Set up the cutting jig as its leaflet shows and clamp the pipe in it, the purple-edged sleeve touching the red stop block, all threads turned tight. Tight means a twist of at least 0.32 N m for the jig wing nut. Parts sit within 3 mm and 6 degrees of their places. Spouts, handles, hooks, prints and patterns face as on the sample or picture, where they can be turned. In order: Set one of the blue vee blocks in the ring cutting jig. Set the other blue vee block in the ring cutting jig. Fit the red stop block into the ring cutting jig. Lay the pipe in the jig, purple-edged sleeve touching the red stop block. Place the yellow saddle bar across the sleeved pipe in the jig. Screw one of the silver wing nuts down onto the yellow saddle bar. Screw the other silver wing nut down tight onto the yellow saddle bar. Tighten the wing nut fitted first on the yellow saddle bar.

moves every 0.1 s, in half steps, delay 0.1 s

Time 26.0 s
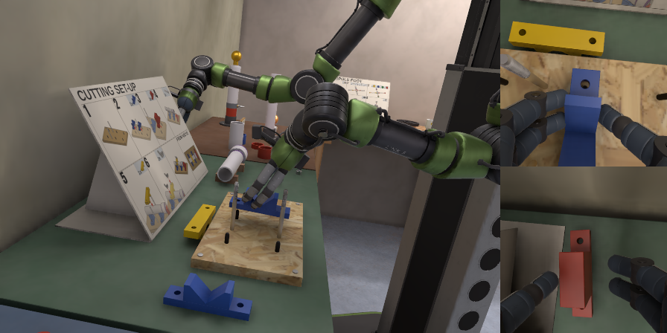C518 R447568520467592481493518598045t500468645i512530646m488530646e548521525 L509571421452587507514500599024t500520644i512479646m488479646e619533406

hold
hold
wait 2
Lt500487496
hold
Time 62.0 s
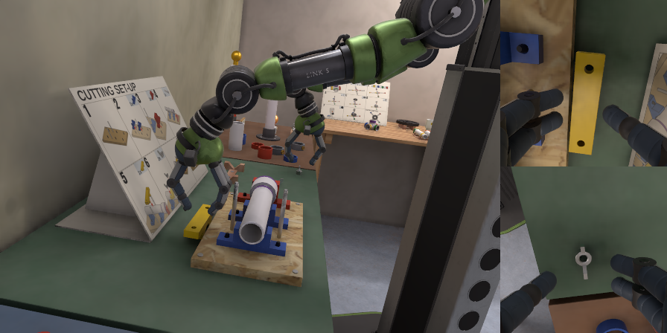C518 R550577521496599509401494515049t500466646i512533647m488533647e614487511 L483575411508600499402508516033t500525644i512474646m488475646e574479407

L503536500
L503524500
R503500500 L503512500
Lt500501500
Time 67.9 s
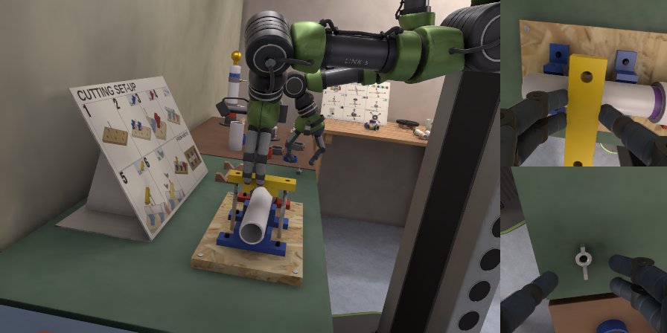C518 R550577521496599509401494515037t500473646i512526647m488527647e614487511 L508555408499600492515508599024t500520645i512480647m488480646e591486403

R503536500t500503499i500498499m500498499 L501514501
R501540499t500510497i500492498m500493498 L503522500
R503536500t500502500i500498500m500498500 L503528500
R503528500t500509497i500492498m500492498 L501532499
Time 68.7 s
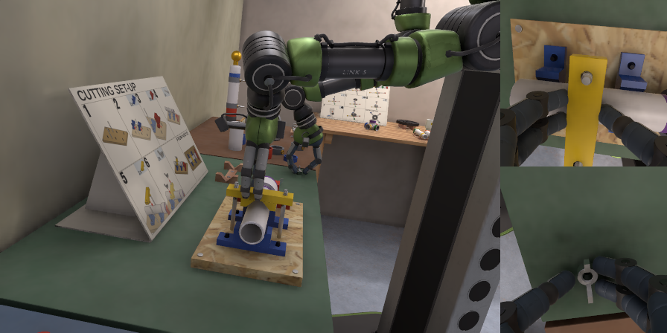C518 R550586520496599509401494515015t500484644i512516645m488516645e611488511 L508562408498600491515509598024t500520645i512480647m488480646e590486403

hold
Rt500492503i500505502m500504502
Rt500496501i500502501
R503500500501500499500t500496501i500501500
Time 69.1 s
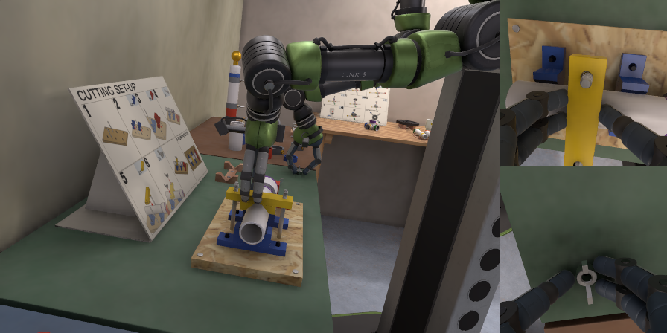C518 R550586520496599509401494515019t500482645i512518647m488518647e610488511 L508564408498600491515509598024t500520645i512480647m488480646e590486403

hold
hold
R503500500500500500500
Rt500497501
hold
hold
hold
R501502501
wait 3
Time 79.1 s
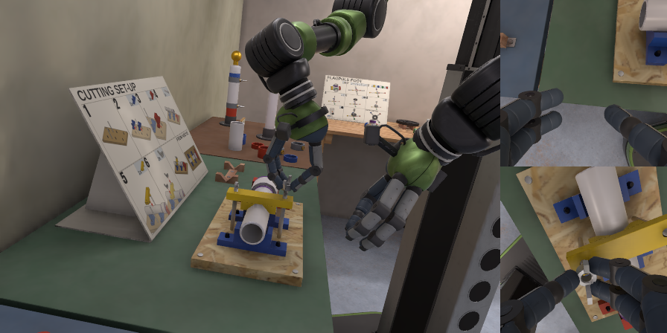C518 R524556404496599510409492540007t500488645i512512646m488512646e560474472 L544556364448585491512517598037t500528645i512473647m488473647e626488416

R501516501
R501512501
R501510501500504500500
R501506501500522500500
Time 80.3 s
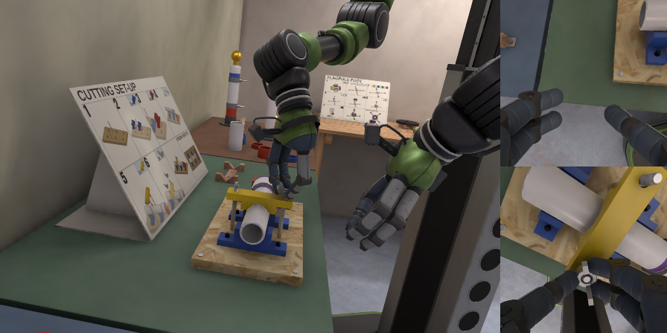C518 R523559404503599511457492590007t500488645i512512646m488512646e566479479 L544556364448585491512517598037t500528645i512473647m488473647e626488416

hold
hold
hold
R500500503t500507498i500495498m500494498
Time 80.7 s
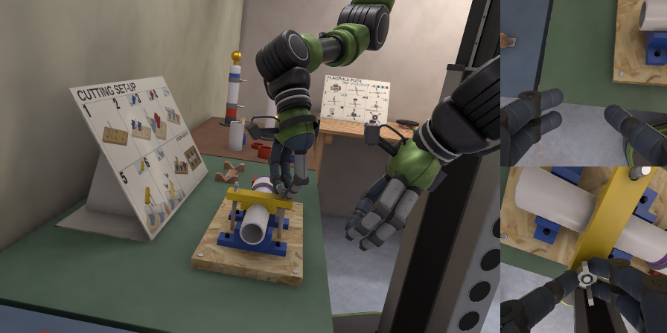C518 R523559404504599510464492593007t500488645i512512646m488512646e566480480 L544556364448585491512517598037t500528645i512473647m488473647e626488416

R499496501501500499500t500502499i500498499m500498499
R496492499507500498500t500499500i500501500m500501500
R490486496514502500500t500498500i500502500m500502500
R480480498521502501500t500497500i500503500m500503500
R468478502524502501500t500496500i500504500m500504500
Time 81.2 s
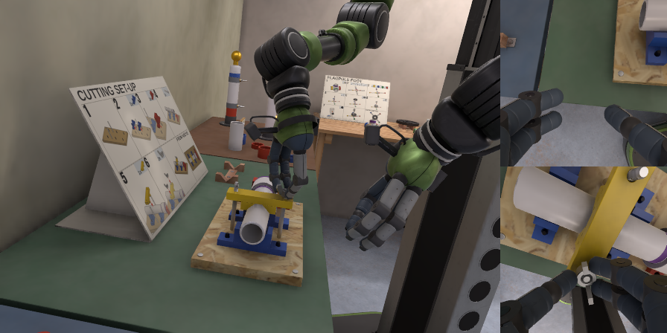C518 R522558404504599516464487592012t500485645i512514646m488515646e564478477 L544556364448585491512517598037t500528645i512473647m488473647e626489416

R461480515524502501500t500487500i500512500m500512500
R460486531521500501500t500484500i500515500m500515500
R468490552516500501500
R481494567i500508500m500507500
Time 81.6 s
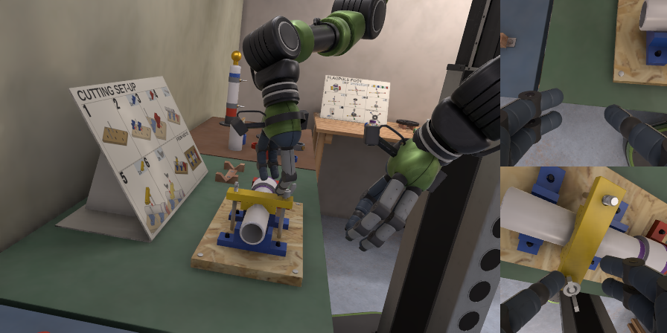C518 R516556406504596526465477591037t500472645i512526646m488526646e560475473 L544556364448585491512517598037t500528645i512473647m488473647e626488416

R505496571
R530498564t500501500
R551498540
R561500514
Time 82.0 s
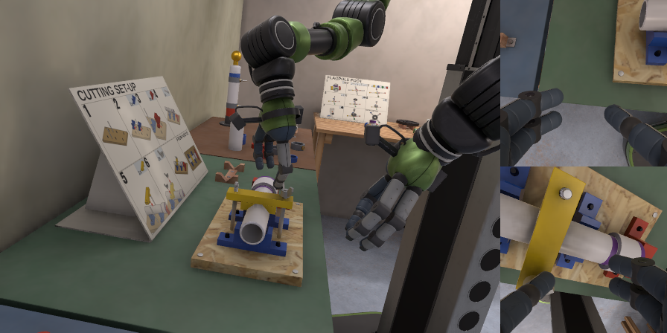C518 R517555417504596529465474590048t500465645i512531646m488530646e565480481 L544556364448585491512517598037t500528645i512473647m488473647e626488416

R560500483t500504500
R547502459
R524500443
R497500439t500497501
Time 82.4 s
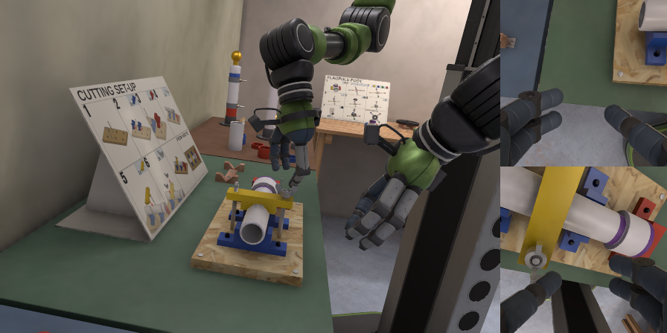C518 R524555414504596529465474590042t500472645i512531646m488530646e568481482 L544556365448585491512517598037t500528645i512473647m488473647e626488416

R466498454t500496501
R446498476t500496501
R438496505t500496500
R440496529t500496500
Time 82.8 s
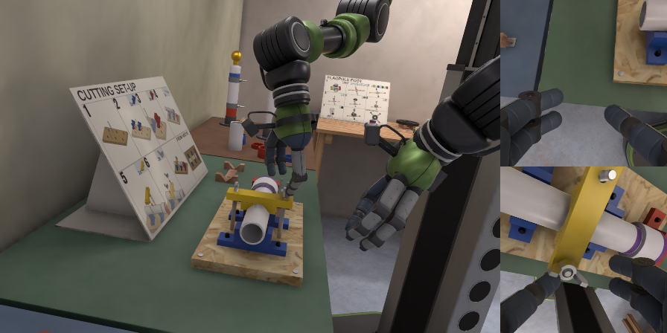C518 R519555407504595529464474590046t500468646i512531646m488530646e561475473 L544556364448585491512517598037t500528645i512473647m488473647e626488416

R460498551
R483498564
R515500560t500502500
R540500548t500503500
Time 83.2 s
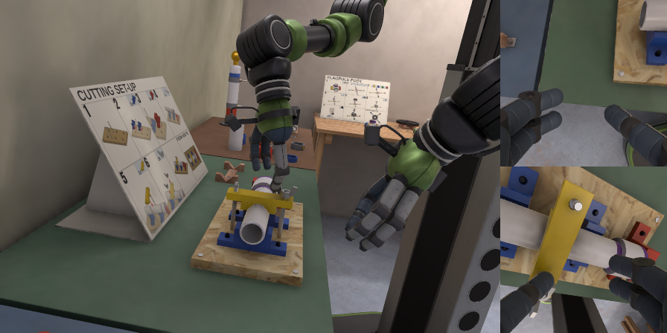C518 R514555414504596529465474590050t500464646i512531646m488530646e560476476 L544556364448585491512517598037t500528645i512473647m488473647e626488416

R557502524t500504499
R565502498t500505499
R559502470t500504499
R544502451
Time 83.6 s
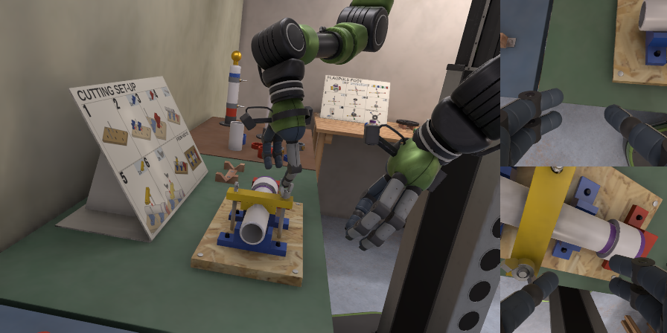C518 R521555417504596529465474590044t500470645i512531646m488530646e567481482 L544556365448585491512517598037t500528645i512473647m488473647e626488416

R515500440t500499501
R488500442t500497501
R458498460t500496501
R442496483t500496501
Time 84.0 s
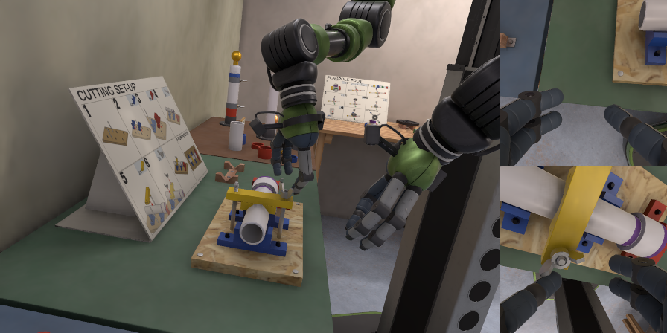C518 R523556408504595529465474590042t500471645i512531646m488530646e564477475 L544556364448585491512517598037t500528645i512473647m488473647e626488416

R437496512t500495501
R444496536
R466498556
R491500565
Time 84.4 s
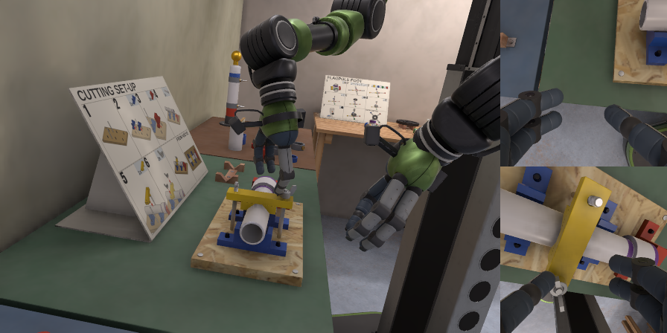C518 R514555410504596529465474590049t500465646i512531646m488530646e560475474 L544556364448585491512517598037t500528645i512473647m488473647e626488416

R522500559t500502500
R545502543t500504499
R561502517
R566502491t500505499
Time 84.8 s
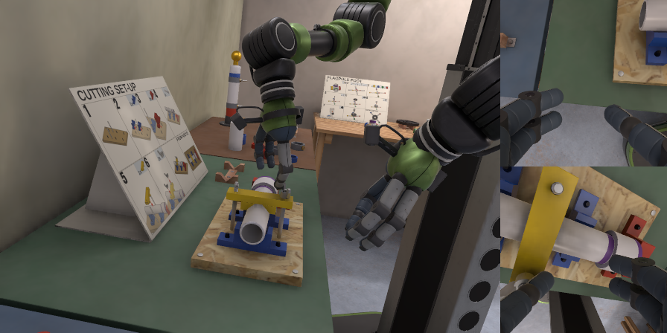C518 R517555417504596529465474590049t500465646i512531646m488530646e564479480 L544556364448585491512517598037t500528645i512473647m488473647e626488416

R554500466t500503500
R537500447
R507500440
R480500445t500496501
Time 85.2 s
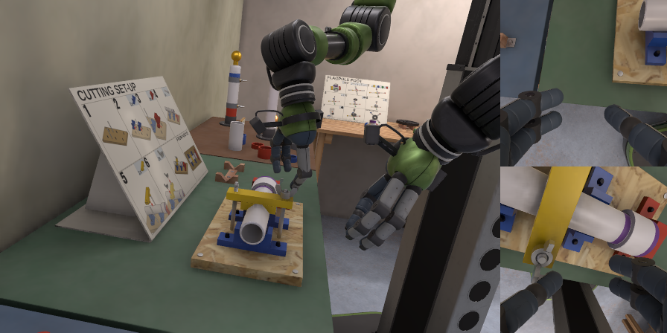C518 R525556411504596529465474590041t500472645i512531646m488530646e567479479 L544556365448585491512517598037t500528645i512473647m488473647e626488416

R454498465t500495501
R439496489
R438496519t500495500
R449496543
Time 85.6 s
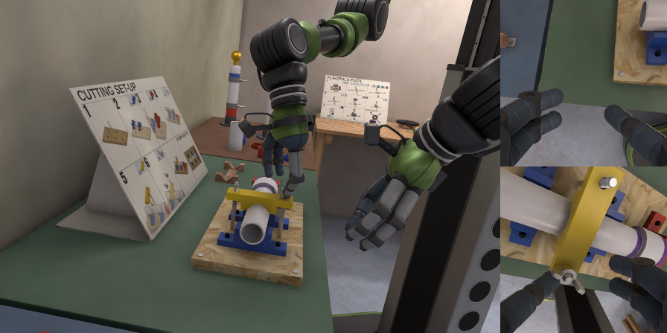C518 R519556407504595529464474590046t500468646i512531646m488530646e562475473 L544556364448585491512517598037t500528645i512473647m488473647e626488416

R473498560
R499500565
R528500554
R551502537t500504500
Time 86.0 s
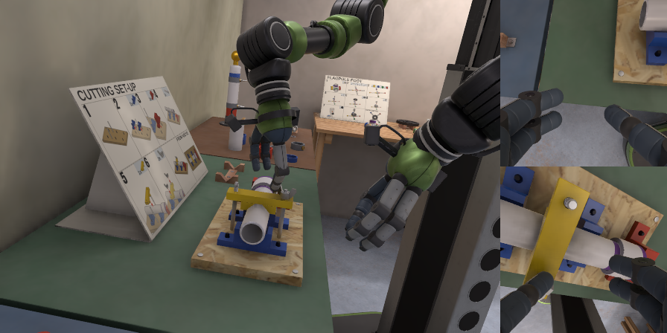C518 R515556416504596529465474590050t500463646i512531646m488530646e562478479 L544556364448585491512517598037t500528645i512473647m488473647e626488416

R563502509t500505500
R565502484t500505500
R550502459t500503500
R531500444
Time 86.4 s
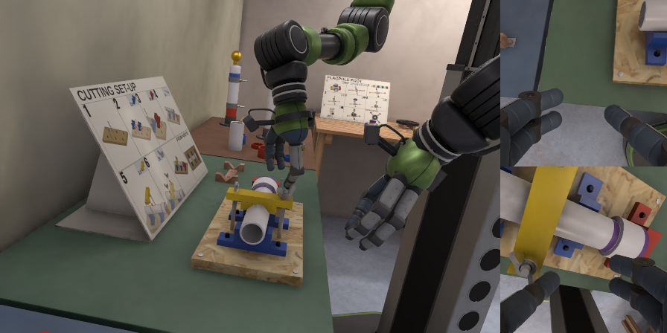C518 R524556415504596529465474590042t500471645i512531646m488530646e568481482 L544556365448585491512517598037t500528645i512473647m488473647e626488416

R498500441t500498500
R472498448t500496500
R450498472t500495500
R438496496t500495501
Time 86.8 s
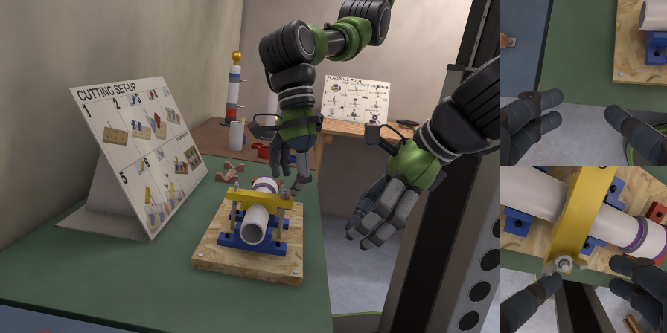C518 R522556407504595530465474590043t500471645i512531646m488530646e563476474 L544556364448585491512517598037t500528645i512473647m488473647e626488416

R443496526t500495501
R453496547
R478498556
R496500554
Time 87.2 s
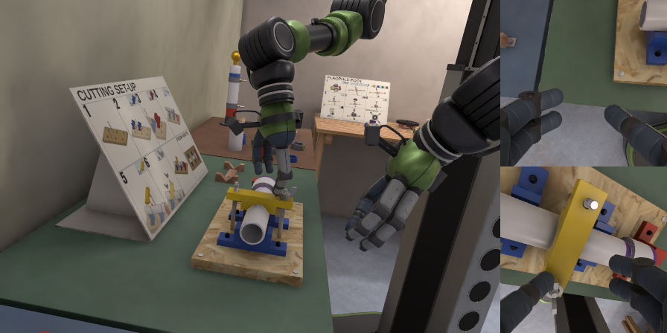C518 R514556411504596529465474590050t500464646i512531646m488530646e560475474 L544556364448585491512517598037t500528645i512473647m488473647e626488416

R510500542t500503499
R515500531t500505499
R513500518
Rt500505499
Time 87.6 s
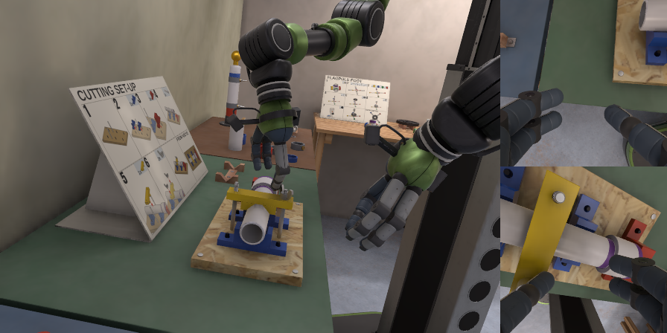C518 R515556417504596529465474590048t500466645i512531646m488530646e563479480 L544556364448585491512517598037t500528645i512473647m488473647e626488416

Rt500504500
hold
R503498503
hold
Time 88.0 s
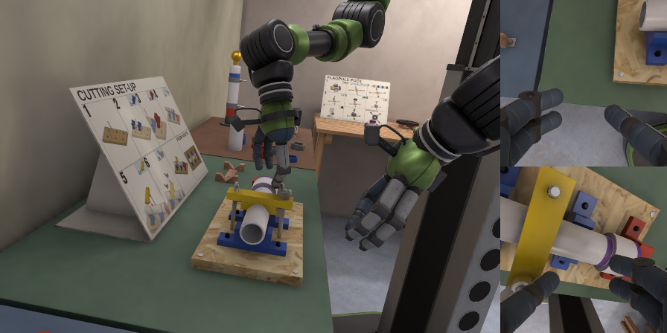C518 R516556417504596529465474590044t500470645i512531646m488530646e563479480 L544556364448585491512517598037t500528645i512473647m488473647e626488416

hold
hold
R503498503t500499500
hold
Rt500498500
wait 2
R503496503t500504500i500496500m500495500
R503490503
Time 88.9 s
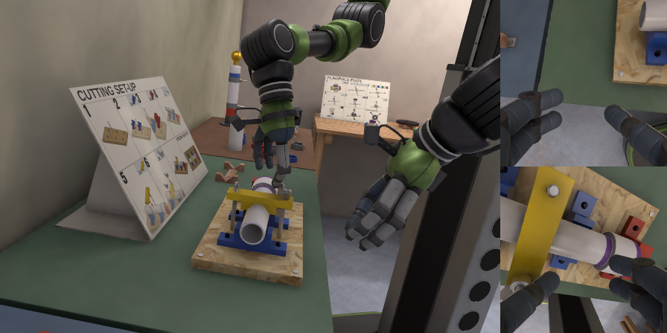C518 R516556417504596529465474590043t500470645i512530646m488530646e563479480 L544556364448585491512517598037t500528645i512473647m488473647e626488416

R503482503t500504500
R502476504t500504500i500496500m500496500
R503474514499502501500i500496500
R505476530497504500500
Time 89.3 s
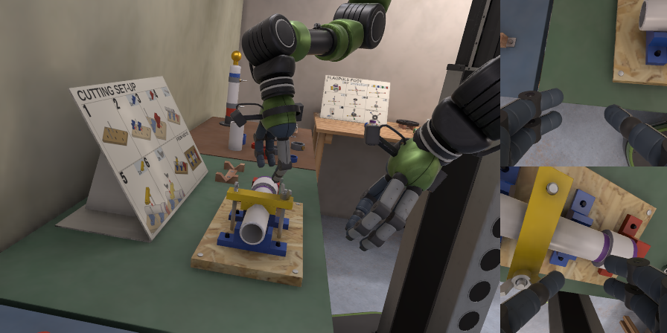C518 R516554418504596529465474590034t500475645i512526646m488525646e564479481 L544556364448585491512517598037t500528645i512473647m488473647e626488416

R512486555496508502500t500503500i500499500m500498500
R515498580493510502500t500500501i500499500m500499500
R520512607492512503500t500503499i500498500m500498500
R523522624490514505500t500499500i500499500m500500501
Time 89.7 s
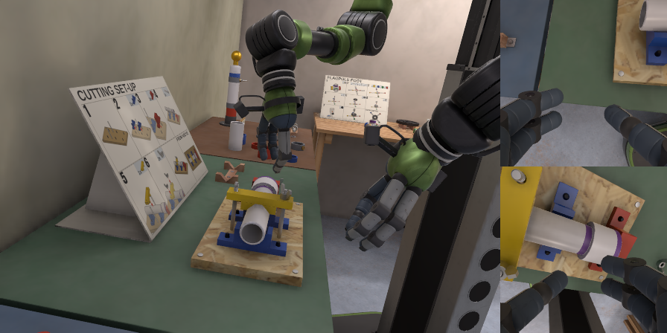C518 R518552428504597526469477592029t500477646i512524646m488523646e571484491 L544556364448585491512517598037t500528645i512473647m488473647e626488416

R525528634489516506500i500499501
R527532635489518506500m500501500
R527538632489518506500
R525546631489518506500
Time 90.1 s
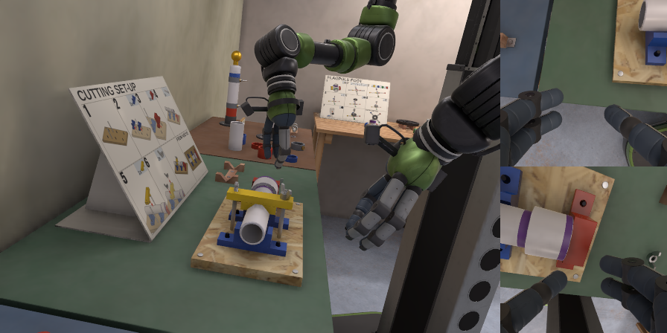C518 R521557449503598519478482596030t500476645i512523647m488523647e584489507 L544556365448585491512517598037t500528645i512473647m488473647e626488416

R526552627489518506500
R525558625489518506500
R526562624489518506500
R525564622489518506500
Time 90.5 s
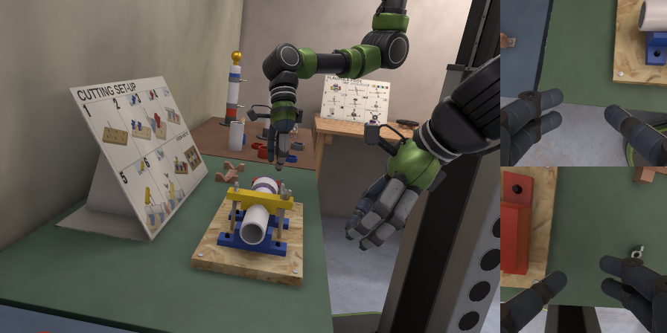C518 R524566468502599512488488599030t500476645i512523647m488523647e597489515 L544556365448585491512517598037t500528645i512473647m488473647e626488416

R525560614489516506500
R521554600490514505500
R516540579493512504500
R512528555
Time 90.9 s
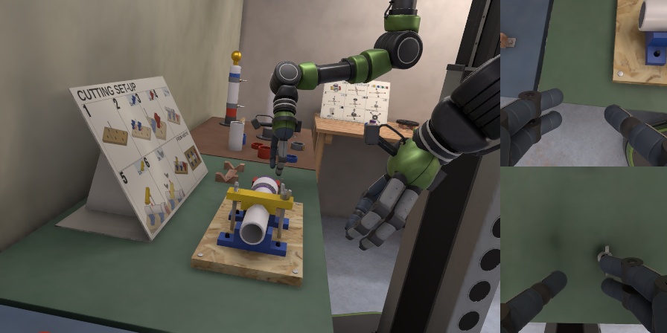C518 R527574483501600506496494600030t500476645i512523647m488523647e604489516 L544556365448585491512517598037t500528645i512473647m488473647e626488416

R508516532499506501500
hold
hold
R501500501500500500500
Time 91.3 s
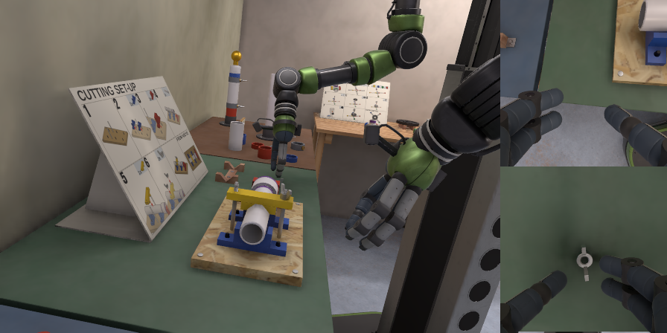C518 R528577488500600505499495600030t500476645i512523647m488523647e607488515 L544556365448585491512517598037t500528645i512473647m488473647e626488416

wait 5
R500500500
hold
hold
hold
R503506500t500504500i500495500m500496500
R503514500t500505500m500495500
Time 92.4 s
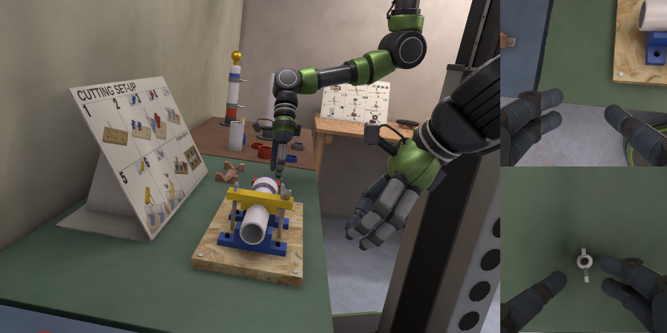C518 R528577488500600505499495600030t500476645i512523647m488523647e607488515 L544556365448585491512517598037t500528645i512473647m488473647e626488416

R500526500t500501500i500498500m500499500
R500534500500498503500t500505499i500496499m500496499
R500538500t500502499i500498499m500499499
R500536500t500506498i500495498m500495499
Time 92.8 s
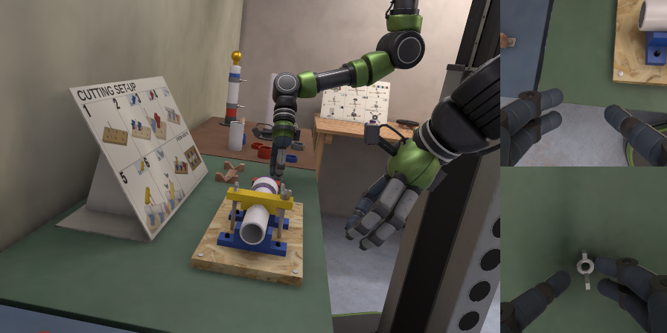C518 R528581488500600505499495600020t500481645i512518647m488519646e605489515 L544556365448585491512517598037t500528645i512473647m488473647e626488416

R500528500t500499501i500501501m500500501
R500518500i500502501m500500501
hold
R501504501i500501500
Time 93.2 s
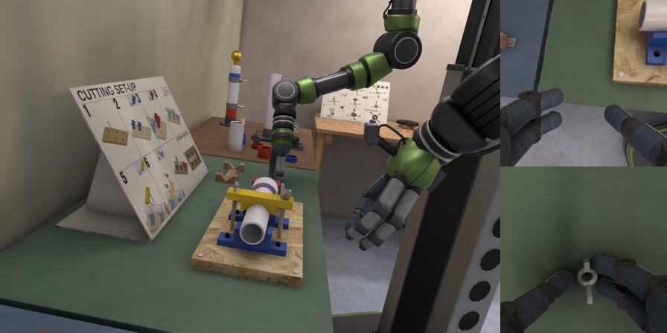C518 R528586488499600505498495600019t500481645i512518647m488518647e603489515 L544556365448585491512517598037t500528645i512473647m488473647e626488416

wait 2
Rt500504500i500495500m500496500
R503502500500502500500t500505500m500495500
Rt500505500i500495500m500495500
R503502500500500500500t500505500i500495500m500495500
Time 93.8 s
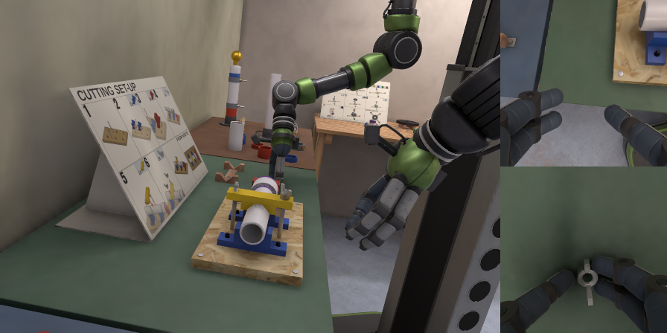C518 R528586488499600505499495600014t500484646i512515647m488515647e603489515 L544556365448585491512517598037t500528645i512473647m488473647e626488416

Rt500505500i500495500m500495500
Rt500501500i500499500m500499500
Rt500505498i500497498m500496498
R503502503t500508496i500494497m500493497
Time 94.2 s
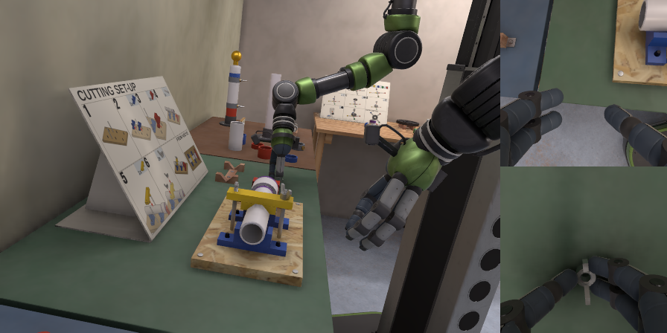C518 R528586488499600505499495600010t500486646i512512647m488513647e603489515 L544556365448585491512517598037t500528645i512473647m488473647e626488416

R503496503t500511495i500491496m500491496
R501488501
R500470489500498500500
R495454473500496500500
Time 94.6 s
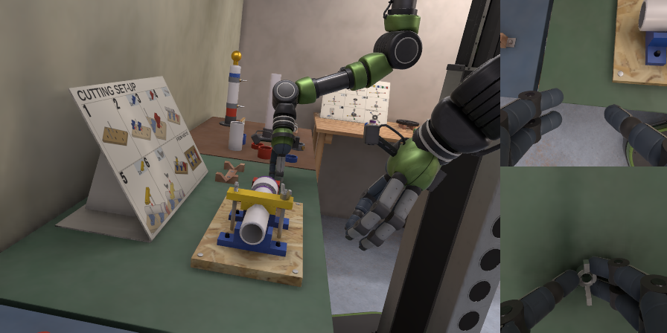C518 R528585488499600505499495600007t500488645i512512646m488512647e604489515 L544556365448585491512517598037t500528645i512473647m488473647e626489416

R490438447500492500500
R486430421500490500500
R481426397500486500500
R478426383500484500500
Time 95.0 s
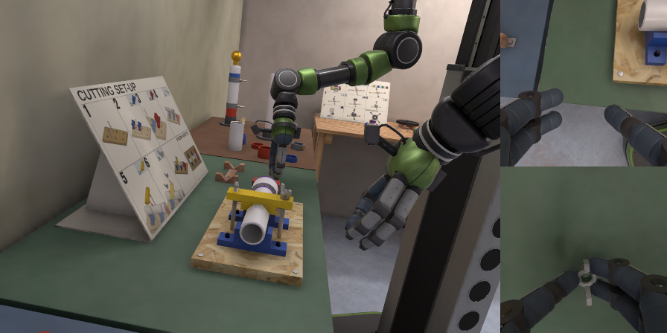C518 R526576480499600505495495600007t500488645i512512646m488512647e604489516 L544556365448585491512517598037t500528645i512473647m488473647e626488416

R476428373500484500500
R475430369499484499500
R472434369499484499500
R465440368499482499500
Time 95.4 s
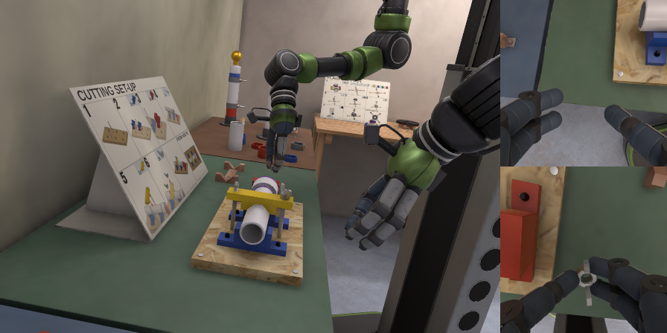C518 R521564457499600506485494599007t500488645i512512646m488512647e593490514 L544556365448585491512517598037t500528645i512473647m488473647e626488416

R458450367499482499500
R449460367500482500500
R444468367500484500500
R440472369499484501500
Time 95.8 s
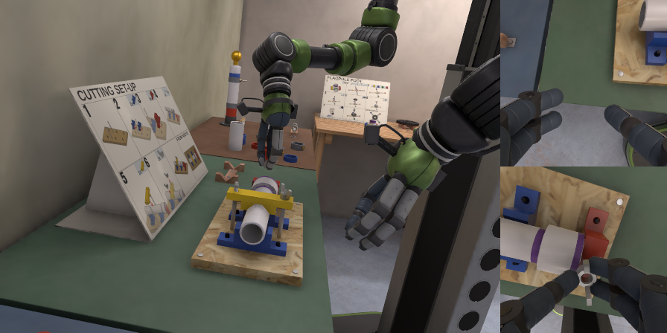C518 R515557439499600506476494597007t500488645i512512646m488512647e582489506 L544556365448585491512517598037t500528645i512473647m488473647e626488416

R437474369497484500500
R438476373497484500500
R446482388497486500500
R456490409499488501500
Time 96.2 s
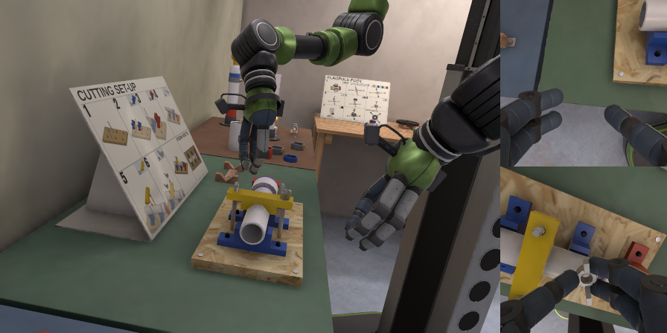C518 R504554416498600505467495594007t500488645i512512646m488512647e563481487 L544556364448585491512517598037t500528645i512473647m488473647e626488416

R471498437
R483502462500494500500
hold
hold
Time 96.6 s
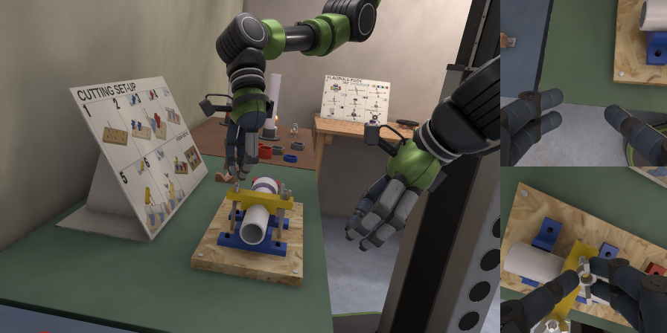C518 R500554408498600505464494593007t500488645i512512646m488512647e557476480 L544556364448585491512517598037t500528645i512473647m488473647e626488416

R500500500499500501500
hold
hold
hold
